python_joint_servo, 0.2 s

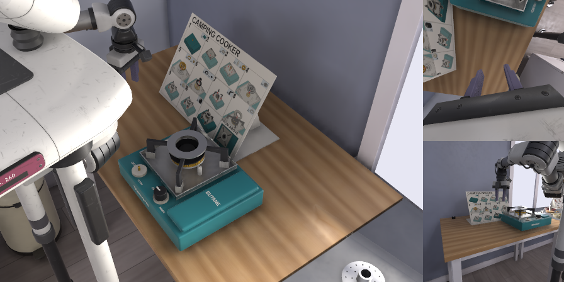R joints -106 108 71 132 66 94 -133, 506 196 223, -1 4 -100, -97 -24 0, 45. Torso joints 599. Base. Camera -152 -758 1089, 52 50 -70, 69 -73 -1
arm.servo_j([-1.848, 1.876, 1.232, 2.299, 1.149, 1.634, -2.326])
arm.gripper.move(0.045)
torso.move(0.599)
base.move(0.000, 0.000, 0.000)

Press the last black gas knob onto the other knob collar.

arm.servo_j([-1.849, 1.877, 1.230, 2.301, 1.149, 1.634, -2.328])
base.move(0.038, 0.027, 0.094)
